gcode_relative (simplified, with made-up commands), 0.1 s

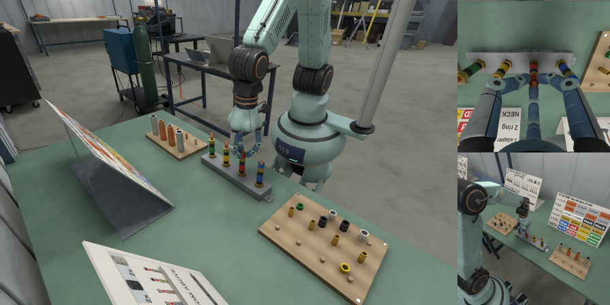R 402 37 116, 0 0 -100, 49 87 0, 13, tips 0 -14 146, 13 7 145, -12 7 146. Base. Camera 833 404 496, -59 -58 -56, -71 70 2

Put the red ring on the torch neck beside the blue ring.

G91 G1 X-0.1 Y0.0 Z0.4 A0.0 B0.0 C0.0 S12.8
M100 (thumb) 0.0 -4.5 1.5
M100 (index) 4.1 2.5 1.6
M100 (middle) -4.1 2.6 1.6
